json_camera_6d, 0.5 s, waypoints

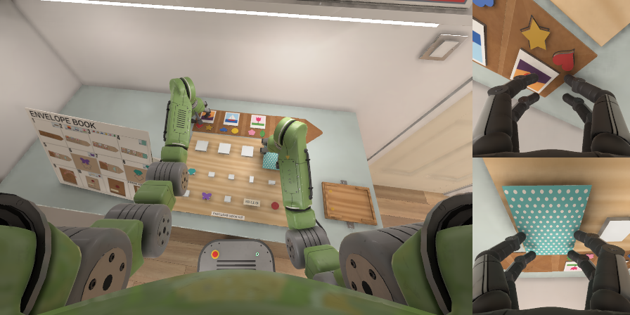R 163 -34 763, 5 13 99, -99 -11 6, 76, tips 18 -48 147, 18 44 147, -18 36 146, -18 -35 146. L -179 -200 876, 1 11 99, -90 43 -3, 40, tips 18 27 146, 18 -28 146, -18 -28 146, -18 28 146. Base. Head 0 60. Camera 688, 0 -50 -87
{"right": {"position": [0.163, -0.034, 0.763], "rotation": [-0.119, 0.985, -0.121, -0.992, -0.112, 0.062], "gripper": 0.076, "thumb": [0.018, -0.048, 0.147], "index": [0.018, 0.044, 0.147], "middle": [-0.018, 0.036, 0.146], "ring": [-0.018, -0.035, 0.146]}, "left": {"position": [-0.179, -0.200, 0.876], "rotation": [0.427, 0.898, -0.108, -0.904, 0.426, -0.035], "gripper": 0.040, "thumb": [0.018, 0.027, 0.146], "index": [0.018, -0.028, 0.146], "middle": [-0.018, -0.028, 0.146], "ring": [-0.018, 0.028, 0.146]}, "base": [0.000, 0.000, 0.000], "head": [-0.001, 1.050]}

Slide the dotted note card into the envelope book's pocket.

{"right": {"position": [0.222, -0.088, 0.766], "rotation": [-0.119, 0.986, -0.121, -0.992, -0.112, 0.062], "gripper": 0.061, "thumb": [0.018, -0.044, 0.147], "index": [0.018, 0.037, 0.147], "middle": [-0.018, 0.038, 0.146], "ring": [-0.018, -0.037, 0.146]}, "left": {"position": [-0.178, -0.196, 0.881], "rotation": [0.429, 0.896, -0.111, -0.903, 0.428, -0.030], "gripper": 0.042, "thumb": [0.019, 0.028, 0.147], "index": [0.018, -0.028, 0.146], "middle": [-0.018, -0.028, 0.146], "ring": [-0.018, 0.028, 0.146]}, "base": [0.000, 0.000, 0.000], "head": [-0.001, 1.048]}
